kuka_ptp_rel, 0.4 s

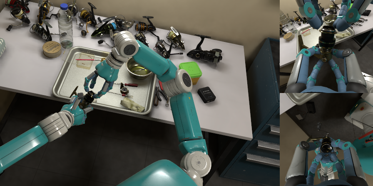R joints 120 51 -44 79 118 -99 -90, 496 -79 239, 2 55 -84, -95 28 16, 38, tips 0 -26 123, 26 0 123, 0 26 123, -26 0 123. L joints 134 61 -82 115 -89 38 -18, 492 -30 172, 43 -72 -54, -57 -69 46, 28, tips 0 23 123, 25 0 123, 0 -19 122, -17 0 121. Torso joints 125. Camera -105 295 1097, 45 -46 -77, -58 -80 13

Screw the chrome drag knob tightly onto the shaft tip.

R: PTP_REL {A1 -0.21, A2 0.00, A3 -0.01, A4 0.25, A5 -0.09, A6 0.19, A7 0.05}
R: GRIP(18.4)
R: SET_thumb({thumb_x 0.0, thumb_y 9.9, thumb_z 0.4})
R: SET_index({index_x -8.2, index_y 0.0, index_z 0.1})
R: SET_middle({middle_x 0.0, middle_y -9.3, middle_z 0.2})
R: SET_ring({ring_x 9.4, ring_y 0.0, ring_z 0.1})
L: GRIP(12.8)
